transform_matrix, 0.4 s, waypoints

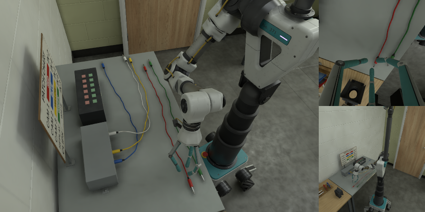R 424 108 82, 16 28 -95, -90 44 -3, 31, tips 0 -21 200, 19 11 200, -19 11 200. Base. Camera 736 369 920, -35 -53 -77, -86 51 4
matrix: -0.408 -0.898 0.164 0.424 -0.854 0.438 0.279 0.108 -0.322 -0.026 -0.946 0.082; gripper: 0.031; thumb: 0.000 -0.021 0.200; index: 0.019 0.011 0.200; middle: -0.019 0.011 0.200
base: 0.000 0.000 0.000

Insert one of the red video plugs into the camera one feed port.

matrix: -0.243 -0.968 0.055 0.412 -0.945 0.249 0.212 0.141 -0.219 -0.001 -0.976 0.057
